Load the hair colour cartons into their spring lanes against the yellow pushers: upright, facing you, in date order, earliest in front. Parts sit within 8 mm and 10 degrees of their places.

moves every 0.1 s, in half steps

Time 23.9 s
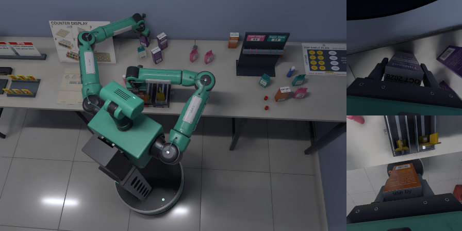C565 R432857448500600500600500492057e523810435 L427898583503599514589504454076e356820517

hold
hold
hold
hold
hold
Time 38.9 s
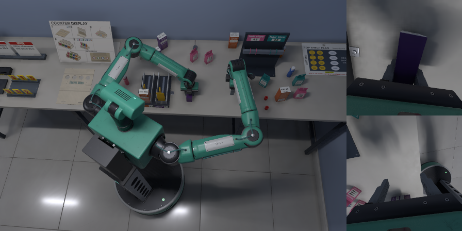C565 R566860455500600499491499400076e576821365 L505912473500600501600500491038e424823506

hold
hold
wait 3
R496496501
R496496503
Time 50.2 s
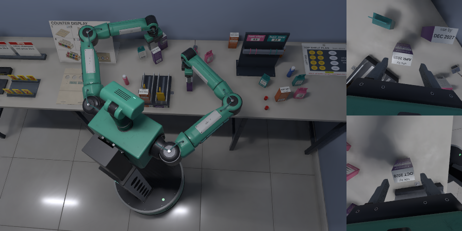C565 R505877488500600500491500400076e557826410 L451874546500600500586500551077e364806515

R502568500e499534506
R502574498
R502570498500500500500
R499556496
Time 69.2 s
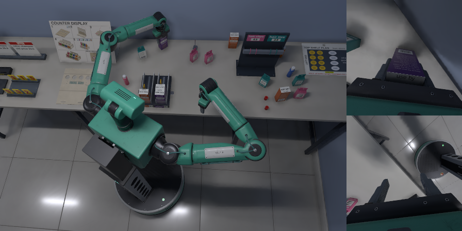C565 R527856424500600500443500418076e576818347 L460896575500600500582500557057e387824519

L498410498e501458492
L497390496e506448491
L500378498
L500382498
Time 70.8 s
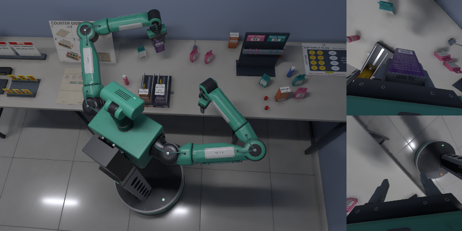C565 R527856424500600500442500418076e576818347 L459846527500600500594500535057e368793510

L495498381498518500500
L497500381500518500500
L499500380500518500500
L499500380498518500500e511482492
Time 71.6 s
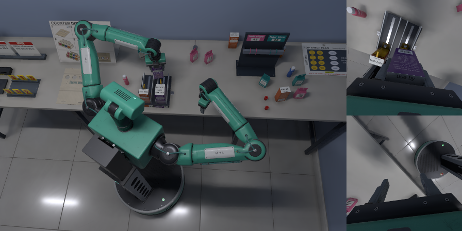C565 R527856424500600500443500418076e576818347 L458847478500600500600500509057e369785506

L499498380500518498500e540474487
L497502383500518500500e548474483
L498508387498518500500e554476482
L499520392498516500500e560482483
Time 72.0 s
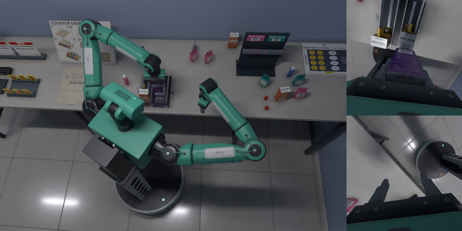C565 R527856424500600500443500418076e576818347 L458848454500600501600500497057e378778502

L498550421498512500500e558498494
L497578448498508500500e557514502
L498596478e549530513
L499598496500502498500e542538519
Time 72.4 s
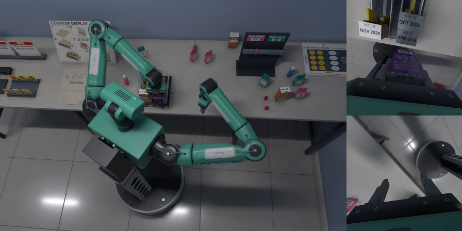C565 R528856424500600500442500418076e576818347 L458865445499600500600501492057e390780502

L499576518e518538521
L499546537e494532521
L499520553e473528521
L501506561e465524519
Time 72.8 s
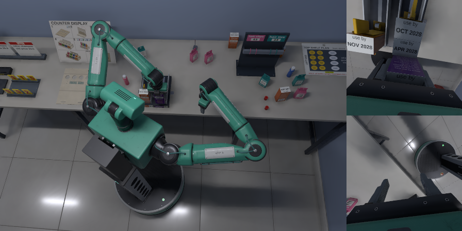C565 R527856424500600500443500418076e576818347 L459874453500600500600500492057e390786506

L502500555e470518514
L502500542e479512508
L500498522
hold
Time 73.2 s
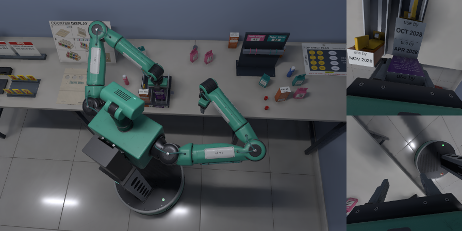C565 R527856424500600500442500418076e576818347 L459874460500600500600500492057e385789508

hold
hold
L497504507
L496512509
L496524509
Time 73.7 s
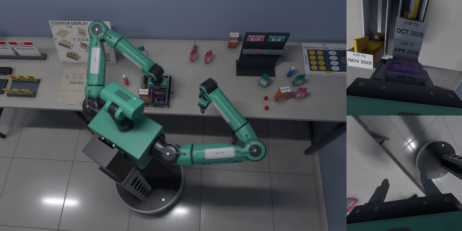C565 R527856424500600500443500418076e576818347 L459876461500600500600500492057e385790509

L497536505
L498546502
R498498500 L498550500
L498548498
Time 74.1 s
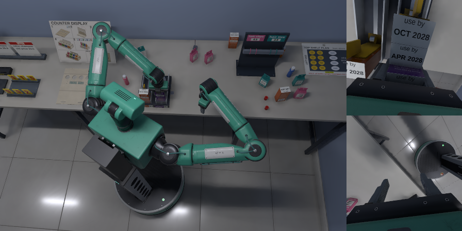C565 R528856424500600500442500418076e576818347 L459885461500600500600500492057e388794510

L497540496e519516505
L497524496
hold
hold
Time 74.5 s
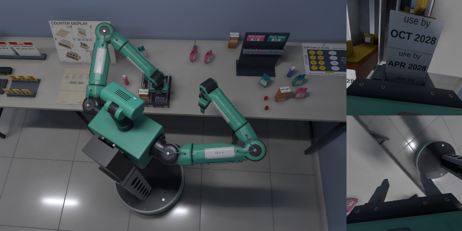C565 R528856424500600500443500418076e576818347 L459890460500600500600500492057e391796511

hold
L496498501500500500519
L496498499
hold
hold
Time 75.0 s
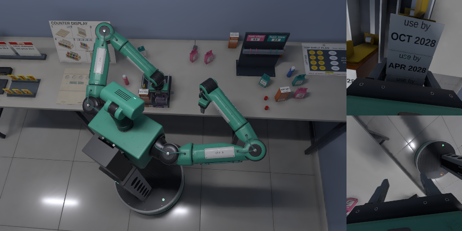C565 R528856424500600500443500418076e576818347 L459890460500600500600500492076e391796511

L498496498
L498492498
L498480500
L498462500
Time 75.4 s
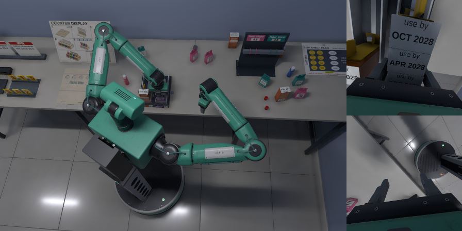C565 R528856424500600500443500418076e576818347 L459887460500600500600500492076e390796511

L498434500
L498414500e471462485
L498406500e469460483
L498412498e473466485
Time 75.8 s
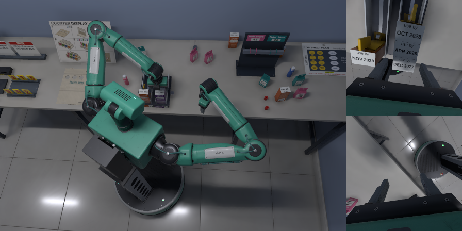C565 R527856424500600500443500418076e576818347 L459870461500600500600500492076e384788508

L498434498e480476489
L498456500e488486492
L498478500
hold
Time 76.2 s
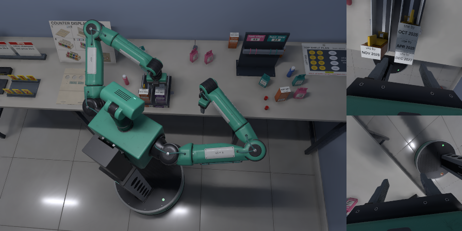C565 R528856424500600500442500418076e576818347 L459862461500600500600500491076e381784506

hold
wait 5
B501498499
B505493497
B510486494
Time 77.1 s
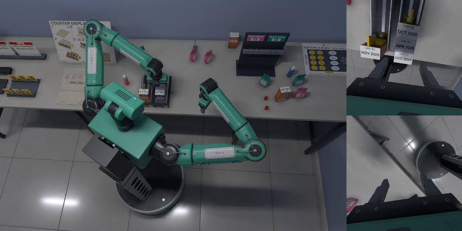C565 R528855423500600500442500418076e577818347 L460862460500600500600500491076e382784506

B516478491
B521470487
B526463484
B531457481
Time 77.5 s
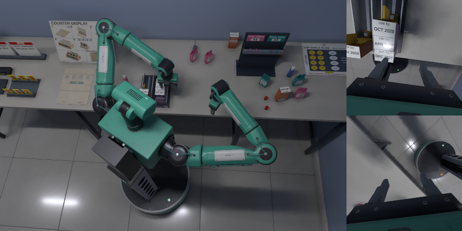C565 R544856420500600500439500420076e590818342 L477862459500600500599500488076e401784507

B534452479
L502500498 B537448477
B539443475
B541441475
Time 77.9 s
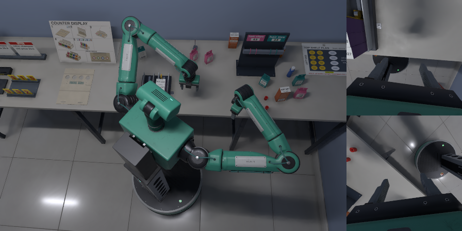C565 R573855412500600500434500425076e614818330 L509862455500600500598500481076e436784508

B541440474
B541441474
B540442474
B539443476
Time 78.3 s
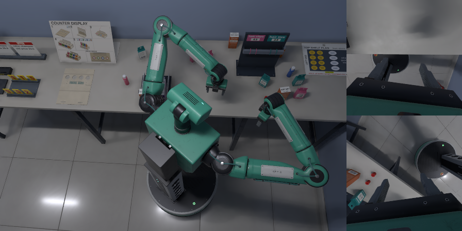C565 R607856399500600500429500430076e641818315 L546862447500600500597500474076e477784506

B538446477
B536449478
B531456480
B527461483
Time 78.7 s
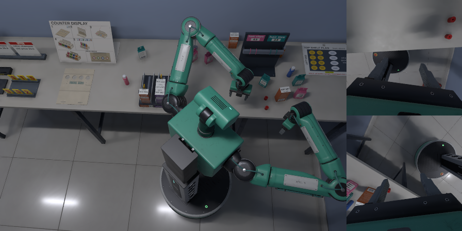C565 R635856387500600500425500434076e663818301 L577863439500600500595500468076e511784502

B523468486
B519474489
B513482492
B507490495
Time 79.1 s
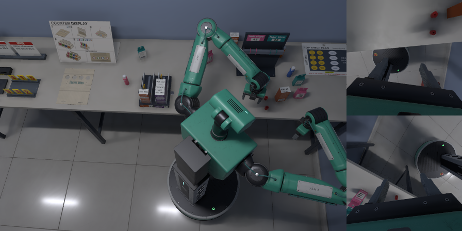C565 R648856380500600500422500437076e674818293 L592862434500600500594500465076e529784499

hold
hold
hold
hold
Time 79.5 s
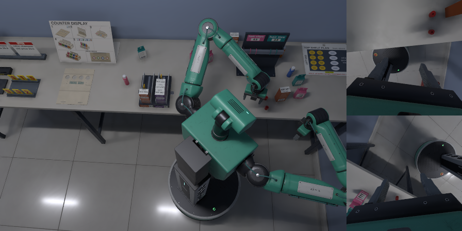C565 R648855379500600500422500437076e675818292 L593862433500600500593500464076e530784499

hold
hold
hold
hold
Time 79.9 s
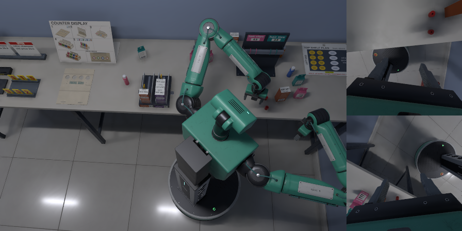C565 R649856379500600500422500437076e675818292 L593862433500600500593500464076e531784498

R496500523500504500500
R499502549500510500500
R500506581500516500500
R500506602500520498500
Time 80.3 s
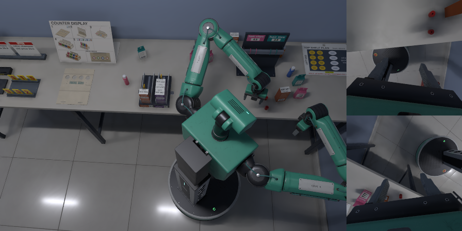C565 R649856388499600500418499442076e677817301 L593862433500600500593500464076e531784498

R498506612500522498500
R496506613500524498500e506484611
R498508612502524500500e499486608
R498506614502524500500
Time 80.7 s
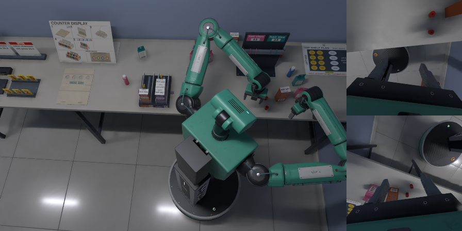C565 R650858408500600499411499455076e678814324 L593862433500600500593500464076e531784498

R500508614502522498500
R500506614502522498500
R500506612502522500500
R500508612502524500500
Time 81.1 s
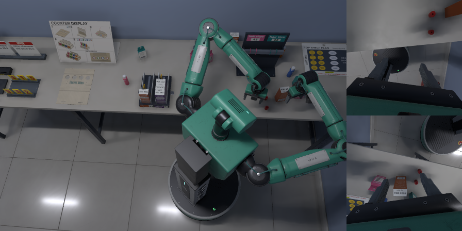C565 R650860435499600499404499472076e675813346 L593862433500600500593500464076e531784498

R500512612502524498500
R499516606502522498500
R500536587502518498500
R500554565502514500500
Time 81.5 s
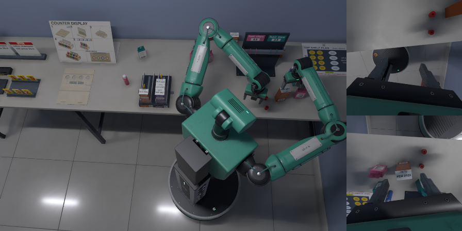C565 R650864457500600499401500487076e668815366 L593862434500600500593500464076e531784498

R500558535
R501546514
R502524500502500498500
hold
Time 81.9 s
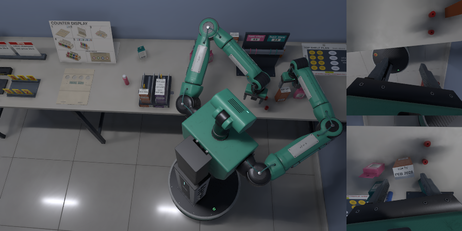C565 R650874462500600500400500490076e667820370 L593862434500600500593500464076e531784498

hold
R498498498
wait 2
R499498496
R501498494
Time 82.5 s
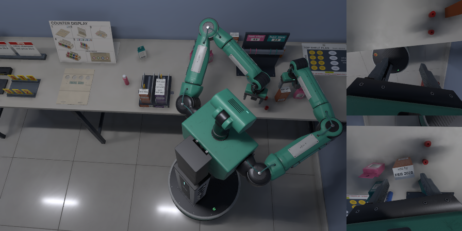C565 R650874462500600500401500490076e667820370 L593862434500600500593500464076e531784498

hold
hold
hold
R500516498e499506504
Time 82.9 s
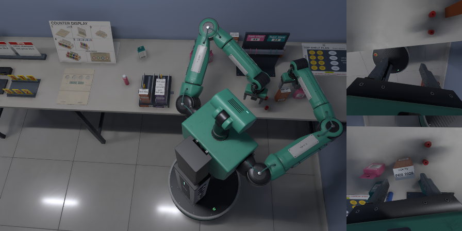C565 R651874461500600500401500490076e667820370 L593862434500600500593500464076e531784498

R498536498500502502500e500514502
R498558498e503532504
R500570498e504542501
R500578498e503544504
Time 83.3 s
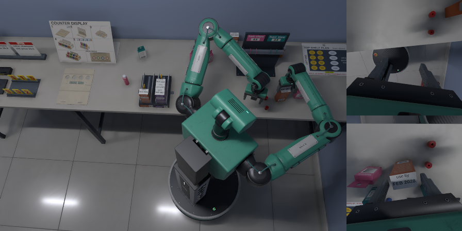C565 R651887461499600500400499491076e668825370 L593862434500600500593500464076e531784498

R500572498e501538504
R498556498
R498538498
R498518498
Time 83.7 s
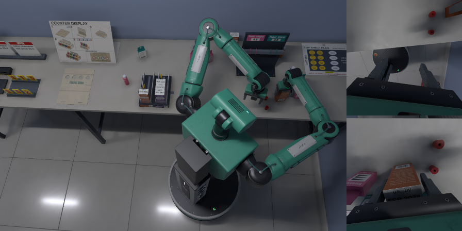C565 R650898461499600500400499491076e668831371 L593862434500600500593500464076e531784498

hold
hold
R500496498502500500478
hold
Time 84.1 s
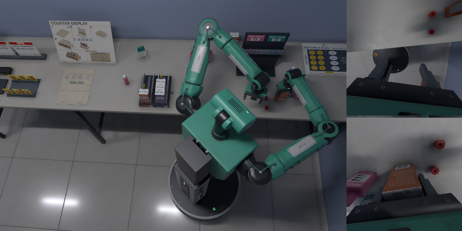C565 R650898461500600500400500491057e668831371 L593862434500600500593500464076e531784498

hold
hold
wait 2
R498478498 L487498517
R498454498 L473498540502498500500
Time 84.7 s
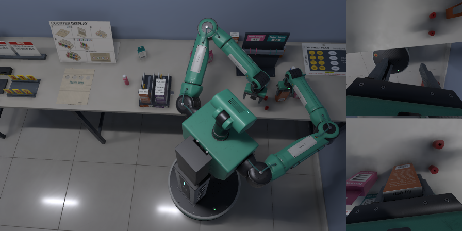C565 R651896461500600501400500491057e668831370 L592862436500600500593500464076e529785499

R498422498 L455498567504496499500
R498402498 L443498588506494499500e401522534
R498390498 L438498597506494497500e386528533
R498392498 L438498595506494497500e385538529
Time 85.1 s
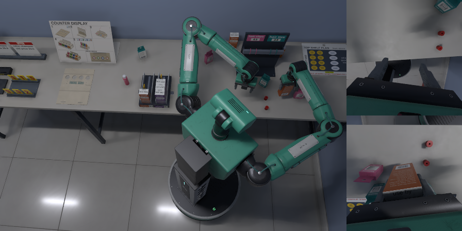C565 R650879461500600501400500491057e668822369 L582862452502600503595500468076e510789506

R500394498 L438498595506494499500e388542522
R500402498 L438498597508494501500e391546516
R500424498 L438498597508494501500e394548509
R500448498 L438498597508494499500e397554502
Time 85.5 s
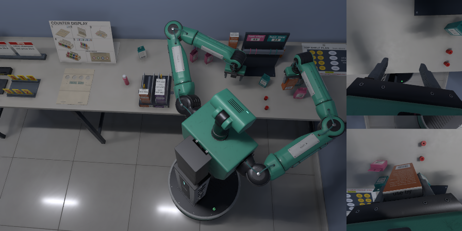C565 R650859461500600501400500491057e666812369 L568862474503600508596500472076e485799510

R500474498 L440498594506494499500e402556497
R500488498 L443498598506494499500e411556492
L451498598506494501500e427550491
L460498603506494501500e443544490
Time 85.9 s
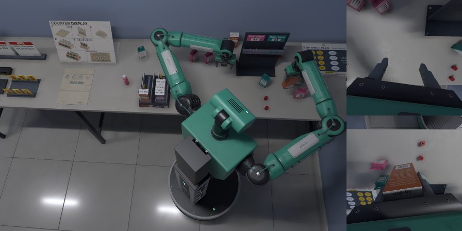C565 R650857462500600501400500491057e665811370 L557862495503599511597500476076e466811508

L475498608506494501500e460532493
L488496612504494499500
R499498496 L502496613504494499500
L512496614502494502500
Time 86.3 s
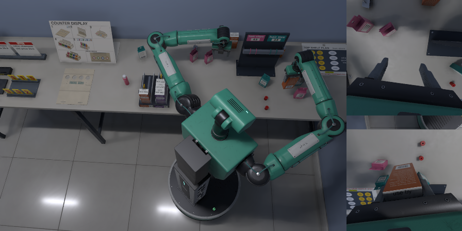C565 R650857462500600501400500491057e665811370 L555862516503599513598499480076e460816507

L518496611502494502500
L522496612502494500500e539480511
L524496609502494500500
L528494609502494500500
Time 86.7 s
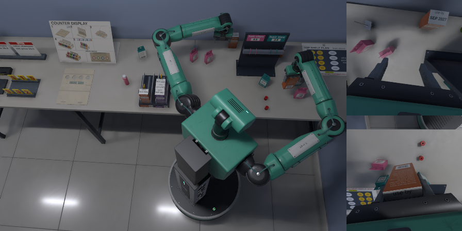C565 R650857462500600501400500491057e665811370 L559862542502599513599500485076e467813509

L539496603502494500500
L552496596504494499500
L565496580504494499500e594476515
L570496562e598478513
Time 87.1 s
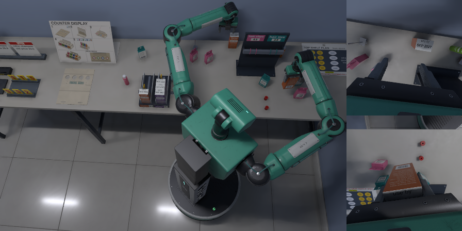C565 R650857462500600501400500491057e665811370 L569863561501599513599500489076e482810512

L565498543502496500500
L559506532
L554526527502498500500
L547548524502498500500
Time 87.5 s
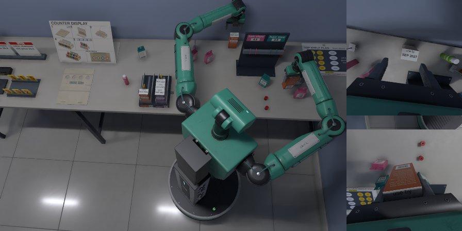C565 R650857461500600501400500491057e665811370 L581867568501599513600501491076e497809514

L531554515
L515544505
L504524497
hold
